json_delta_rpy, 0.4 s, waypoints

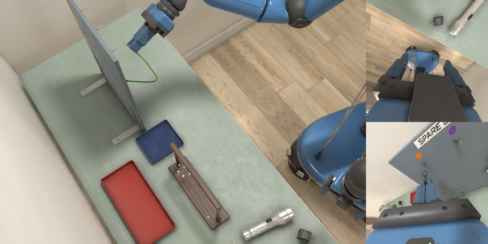R 566 -683 369, 90 -20 -39, -36 -85 -39, 5. L 532 -4 182, 0 0 -100, 0 -100 0, 94. Base. Camera 969 -59 1338, -28 -34 -90, -63 77 -9

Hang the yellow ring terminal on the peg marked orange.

{"right": {"position": {"x": 2.4, "y": -0.9, "z": 1.6}, "grip": 0.00}, "left": {"position": {"x": 0.0, "y": 0.2, "z": 0.0}}, "base": {"forward": 0.0, "left": 0.1, "turn_left": 0.0}}
